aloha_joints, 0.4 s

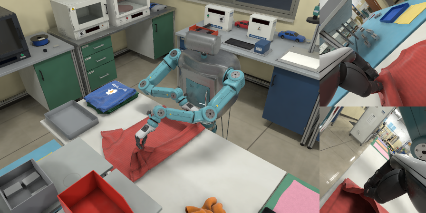R joints 64 21 -81 125 51 -51 10, 292 110 77, 0 29 -96, 0 96 29, 0, tips 14 36 124, 21 46 124, 6 47 125. L joints 77 4 -48 60 19 -69 38, 727 56 145, 19 -2 -98, -98 4 -19, 0, tips 16 -34 124, 21 -50 126, 5 -49 126. Torso joints 250. Base. Camera 1373 894 1204, -56 -57 -60, -70 72 -4
[1.342, 0.062, -0.840, 1.048, 0.331, -1.213, 0.669, 0.00, 0.016, -0.034, 0.124, 0.021, -0.050, 0.126, 0.005, -0.049, 0.126, 1.112, 0.362, -1.421, 2.188, 0.882, -0.890, 0.174, 0.00, 0.014, 0.036, 0.124, 0.021, 0.046, 0.124, 0.006, 0.047, 0.125, 0.250, 0.000, 0.000, 0.000]

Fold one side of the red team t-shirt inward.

[1.313, -0.029, -0.935, 0.913, 0.306, -1.031, 0.706, 0.00, 0.019, -0.067, 0.110, 0.018, -0.029, 0.115, 0.005, -0.036, 0.119, 1.045, 0.479, -1.440, 2.205, 0.882, -0.749, 0.079, 0.00, 0.018, 0.063, 0.112, 0.018, 0.028, 0.115, 0.005, 0.037, 0.120, 0.251, 0.000, 0.000, 0.000]
